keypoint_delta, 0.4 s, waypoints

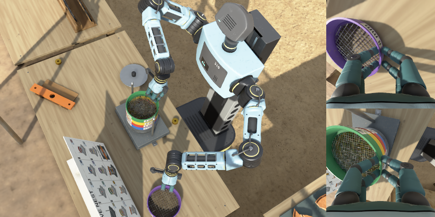R 55 1272 727, -14 98 -12, 73 19 65, 0, tips 18 -6 130, 19 7 130, -19 7 130, -19 -7 131. L 128 1425 342, -5 97 -24, 19 24 95, 2, tips 18 9 131, 19 -10 131, -19 -12 131, -19 10 131. Base. Camera 1458, 7 88 46, 100 -8 0

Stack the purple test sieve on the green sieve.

R501501500487496490511503511t500488500i500511500m500512500r500488500 L500502499499500498501503506t500489496i500516494m500514494r500486494 B500500500
